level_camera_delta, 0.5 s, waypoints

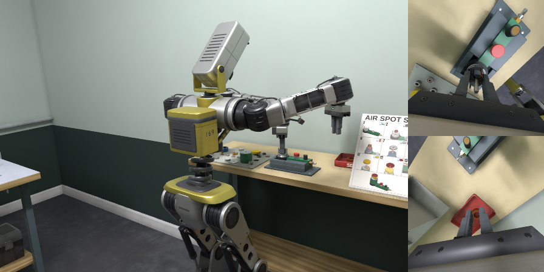R 571 379 1510, 0 100 0, -36 0 93, 16. L 334 460 1536, 0 100 0, -26 0 -96, 28. Base. Camera 536, -1 23 97, 100 6 0

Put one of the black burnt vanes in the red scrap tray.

R500500500500500500500 L499500500500500500514 B500500500
